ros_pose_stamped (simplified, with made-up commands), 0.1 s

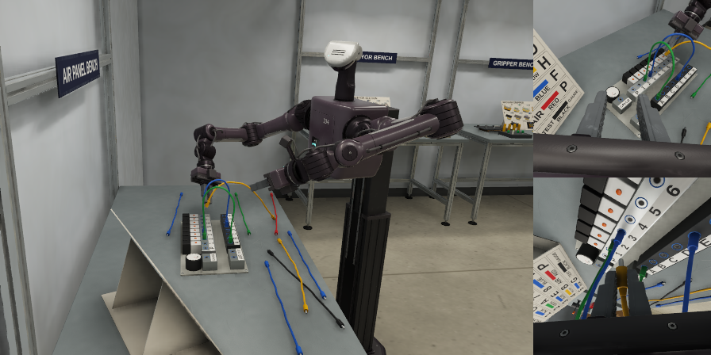R 533 -113 150, 13 66 -74, -90 -24 -36, 11. L 497 310 346, 44 -76 -47, -87 -50 0, 33. Base. Camera 947 1416 742, -37 -88 -30, -93 38 5
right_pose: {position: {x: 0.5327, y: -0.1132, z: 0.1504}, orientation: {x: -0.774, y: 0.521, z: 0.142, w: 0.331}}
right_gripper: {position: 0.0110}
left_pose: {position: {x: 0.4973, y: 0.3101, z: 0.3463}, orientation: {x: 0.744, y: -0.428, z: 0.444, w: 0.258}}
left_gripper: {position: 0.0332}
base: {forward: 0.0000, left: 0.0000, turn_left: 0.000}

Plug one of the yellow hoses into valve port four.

right_pose: {position: {x: 0.5415, y: -0.1044, z: 0.1325}, orientation: {x: -0.711, y: 0.603, z: 0.167, w: 0.321}}
right_gripper: {position: 0.0001}
left_pose: {position: {x: 0.4980, y: 0.3105, z: 0.3457}, orientation: {x: 0.744, y: -0.428, z: 0.444, w: 0.258}}
base: {forward: 0.0001, left: -0.0001, turn_left: 0.000}
